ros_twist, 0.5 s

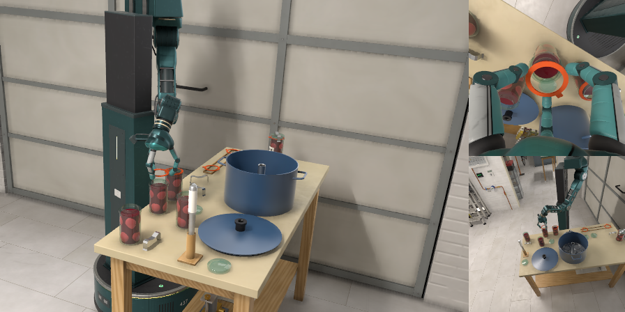R -258 -389 156, 0 0 -100, 94 34 0, 68, tips 0 -42 152, 37 21 153, -37 21 152. Base. Camera -1260 -1636 793, 70 63 -33, 68 -73 7

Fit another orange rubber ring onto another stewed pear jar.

twist: {linear: {x: -0.001, y: -0.001, z: -0.004}, angular: {x: 0.00, y: 0.00, z: -0.04}}
gripper: {position: 0.066}
thumb: {thumb_x: 0.000, thumb_y: 0.000, thumb_z: 0.000}
index: {index_x: 0.000, index_y: 0.000, index_z: 0.000}
middle: {middle_x: 0.000, middle_y: 0.000, middle_z: 0.000}
cmd_vel: {linear: {x: 0.000, y: 0.000}, angular: {z: 0.000}}
